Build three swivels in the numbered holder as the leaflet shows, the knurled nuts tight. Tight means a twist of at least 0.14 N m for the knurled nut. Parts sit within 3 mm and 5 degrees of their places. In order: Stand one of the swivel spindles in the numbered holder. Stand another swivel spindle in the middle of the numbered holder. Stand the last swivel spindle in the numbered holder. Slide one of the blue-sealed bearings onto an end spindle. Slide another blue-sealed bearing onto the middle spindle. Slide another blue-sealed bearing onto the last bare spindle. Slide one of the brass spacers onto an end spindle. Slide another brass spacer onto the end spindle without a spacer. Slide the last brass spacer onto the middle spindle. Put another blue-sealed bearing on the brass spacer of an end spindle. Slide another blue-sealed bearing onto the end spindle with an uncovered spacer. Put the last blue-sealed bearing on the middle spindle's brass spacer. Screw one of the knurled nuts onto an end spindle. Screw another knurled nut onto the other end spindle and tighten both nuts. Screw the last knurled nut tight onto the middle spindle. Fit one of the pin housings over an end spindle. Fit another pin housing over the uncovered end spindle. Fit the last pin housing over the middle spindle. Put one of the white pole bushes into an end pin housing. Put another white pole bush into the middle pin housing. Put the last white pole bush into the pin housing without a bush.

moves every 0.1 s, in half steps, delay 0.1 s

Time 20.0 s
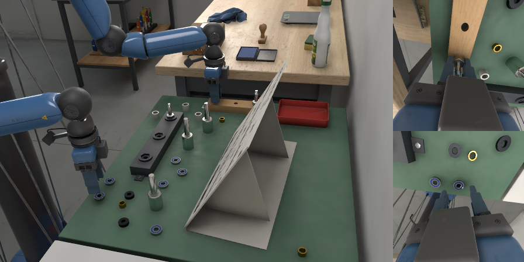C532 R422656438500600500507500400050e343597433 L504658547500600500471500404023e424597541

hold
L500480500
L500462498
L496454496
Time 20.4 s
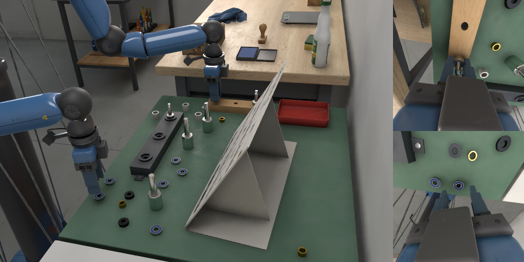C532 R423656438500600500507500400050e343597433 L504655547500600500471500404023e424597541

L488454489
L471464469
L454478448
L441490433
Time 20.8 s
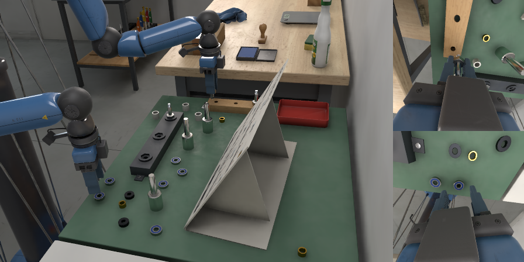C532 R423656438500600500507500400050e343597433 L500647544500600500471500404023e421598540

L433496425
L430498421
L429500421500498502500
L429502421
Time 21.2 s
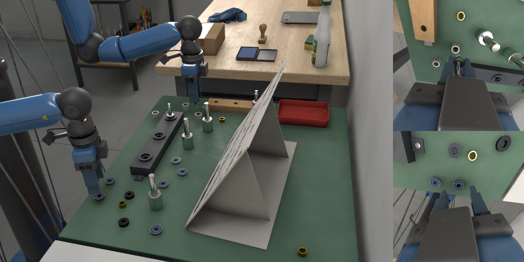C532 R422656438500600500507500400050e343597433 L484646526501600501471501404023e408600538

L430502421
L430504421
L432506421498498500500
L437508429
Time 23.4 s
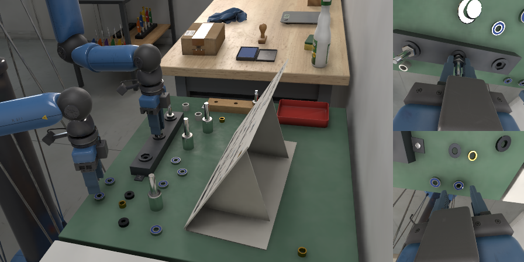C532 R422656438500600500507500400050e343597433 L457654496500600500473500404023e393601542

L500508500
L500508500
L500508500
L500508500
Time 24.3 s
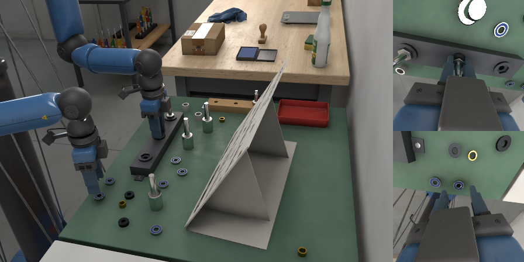C532 R422656438500600500507500400050e343597433 L458657496500600500473500404023e393601542

hold
hold
hold
hold
R500500500500498500500 L500490500500500500513
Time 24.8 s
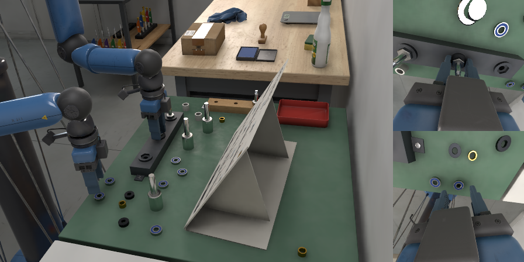C532 R422656438500600500507500400050e343597433 L458657496500600500473500404033e393601542

R500500500500494500500 L500472500
R500498500502486500500 L500454502
R500498500502480500500 L502444502
R500500500500474500500 L513448513
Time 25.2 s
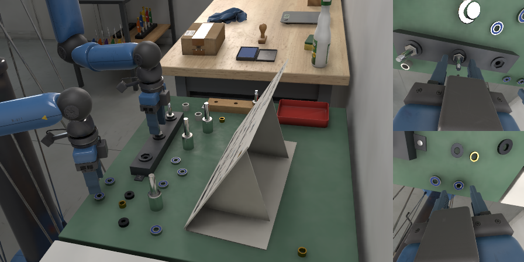C532 R422655438500600501514501401050e343597433 L458650496500600500473500404046e393601542

R498500500500470500500 L533464530500502500500
R500498500500470500500 L554478546500504500500
R500498500500472500500 L569488561500504500500
R500500500500478498500 L579494570500506500500
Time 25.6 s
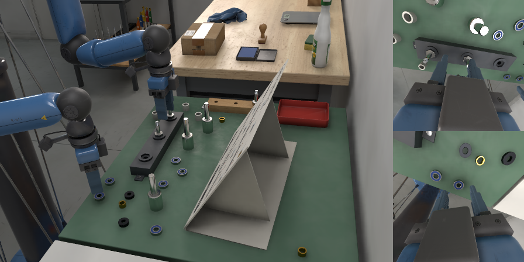C532 R422655438500600501536501407050e343597433 L466643503500600500471500404046e396601540

R500500500500484498500 L583496570502506500500
R500500500500492500500 L583496566502504500500
L587498564502504500500
L591498558502506500500
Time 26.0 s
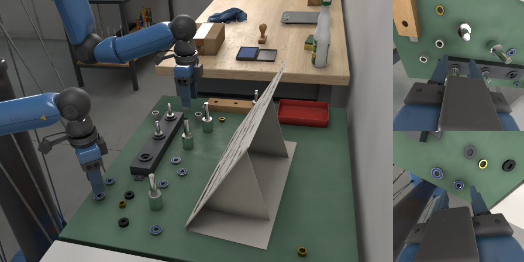C532 R422655438500600501545501411050e342597433 L484642518500600499468499405046e407601537

L596498550500506498500
L600498545500506498500
L602496539
L603496533502504498500
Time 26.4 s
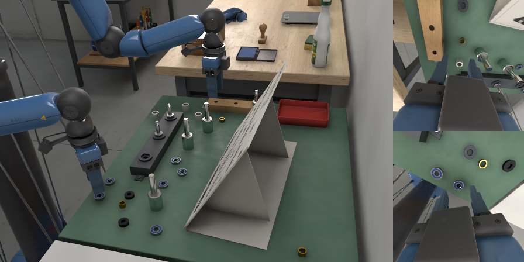C532 R422655438500600501545501411050e342597433 L506642529499600499463499407046e425597537

L605498527502506498500
L601500525500506498500
L593504522500504498500
L573508517500504500500
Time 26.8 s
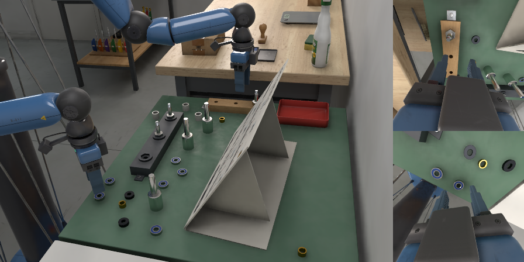C532 R422655438500600501545501411050e342597433 L528642536500600500460500408046e446587538

L550510510
L526510503500502498500
hold
hold
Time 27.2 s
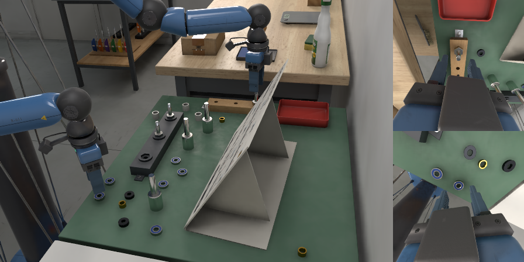C532 R422655438500600501545501411050e342597433 L537644538499600500458499409046e458578539

hold
L500500500
L502506500500496500500
L502514500500492500500
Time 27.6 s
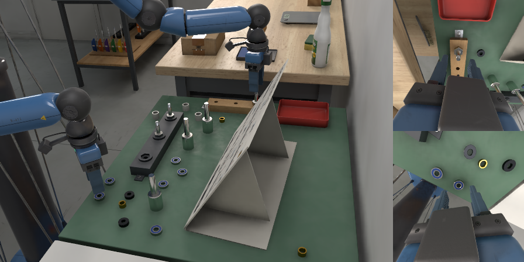C532 R422655438500600501545501411050e342597433 L537644538500600500458500409046e458578539

L500524500500486500500
L500534500500480500500
L500540498500480498500
L500542498500486498500
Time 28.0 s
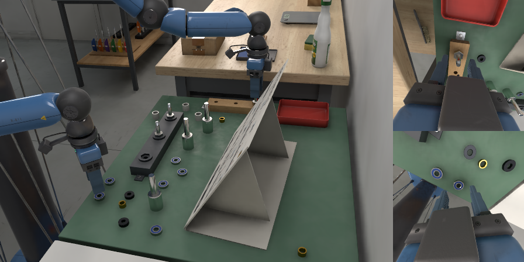C532 R422655438500600501545501411050e342597433 L537650538500600500470500405046e459577539

L498536500500494500460
L500526500500498500460
L500516500500500500460
hold
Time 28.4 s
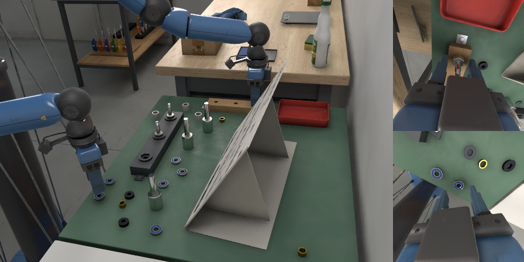C532 R422655438500600501545501411050e342597433 L537657538500600500474500403046e461575539

L500500500500500500460
L498500500500500500471
hold
hold
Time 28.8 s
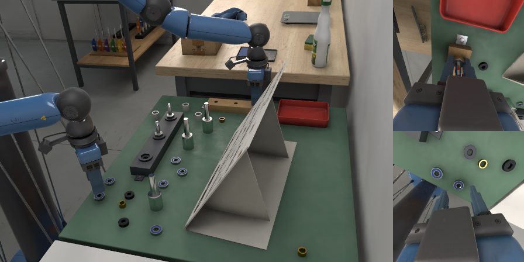C532 R422655438500600501545501411050e342597433 L537658538500600500474500403023e461574539

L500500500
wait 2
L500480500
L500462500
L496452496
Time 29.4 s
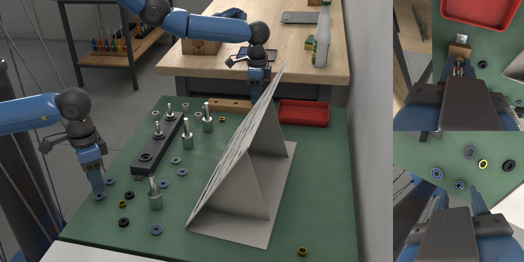C532 R422655438500600501545501411050e342597433 L537657538500600500474500403023e461575539

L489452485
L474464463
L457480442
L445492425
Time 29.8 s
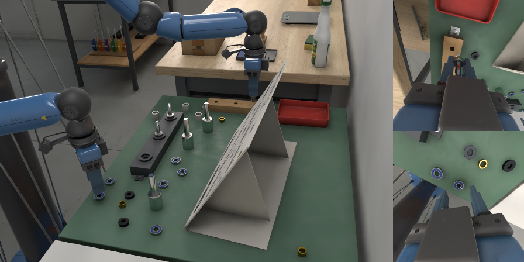C532 R422655438500600501545501411050e342597433 L533647532500600500474500403023e455580537

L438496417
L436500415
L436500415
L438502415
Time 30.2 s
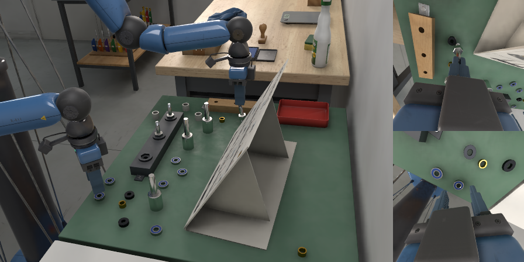C532 R422655438500600501545501411050e342597433 L520646514500600500474500403000e443588531

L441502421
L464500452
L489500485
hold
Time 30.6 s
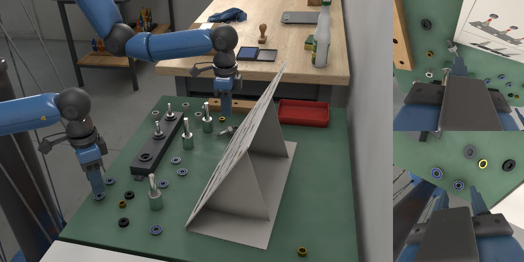C532 R422655438500600501545501411050e342597433 L510646501501600500474500403000e434592527

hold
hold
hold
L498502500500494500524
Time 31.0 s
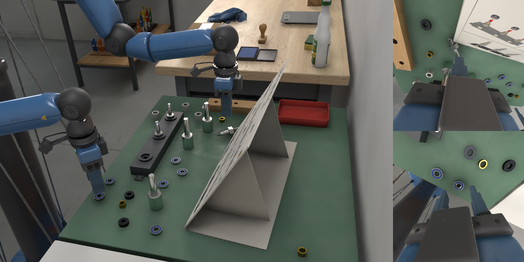C532 R422655438500600501545501411050e342597433 L510646501500600500474500403000e434592527

L496504500500488502500
L494508502502480506500
L494512504502472506500
L492514504500468508500
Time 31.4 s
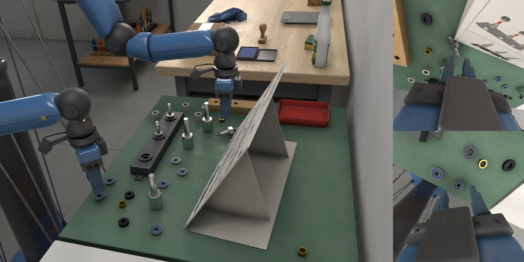C532 R422655438500600501545501411050e342597433 L509648501497600501486500401024e435592526

L490514502500466508500
L492514502500466508500
L492514502500466508500
L492512502500470506500
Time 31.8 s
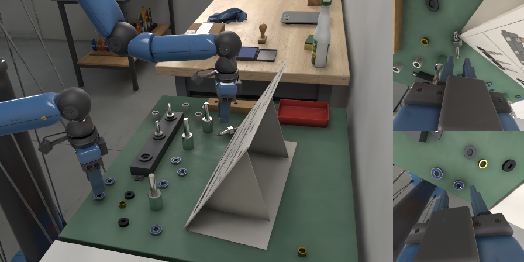C532 R422655438500600501545501411050e342597433 L507651501491600499512500401024e436591527

L492512502500474506500
L494510502498482504500
L498504502498488502500
hold
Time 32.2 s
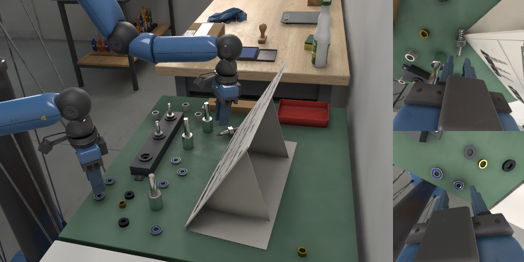C532 R422655438500600501545501411050e342597433 L506653502488599497528500404024e437591527

hold
hold
L500510498500498500500
L500524498500494500500
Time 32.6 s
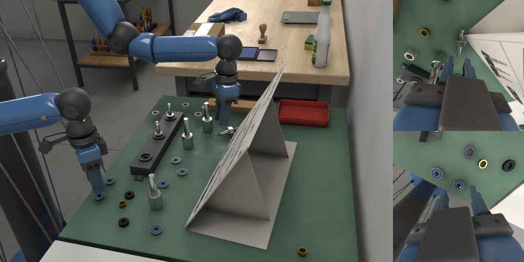C532 R422655438500600501545501411050e342597433 L506654502488599496530500405024e437591527

L500534498500494500500
L500538498500496500500
L500536500
L500528500500498500476
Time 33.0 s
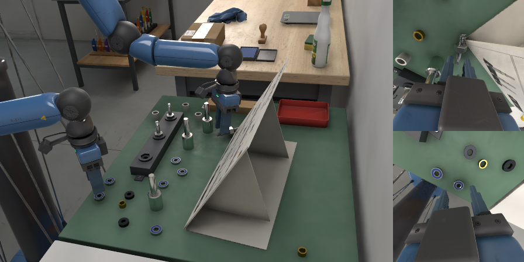C532 R422655438500600501545501411050e342597433 L506660501488599496534500406024e437591527

L500518500
L500512500
hold
hold
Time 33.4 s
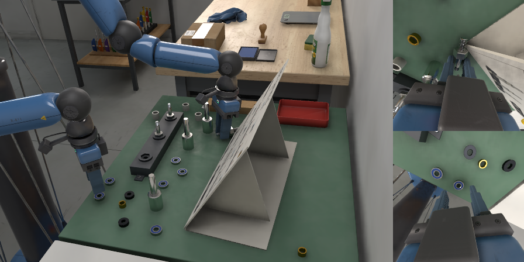C532 R422655438500600501545501411050e342597433 L506665501487599495535500406016e438590527

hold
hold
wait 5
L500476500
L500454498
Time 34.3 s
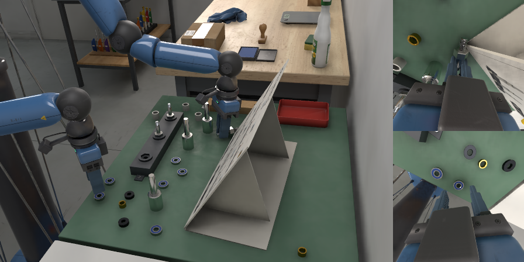C532 R422655438500600501545501411050e342597433 L506665502488599495535500406011e438590527

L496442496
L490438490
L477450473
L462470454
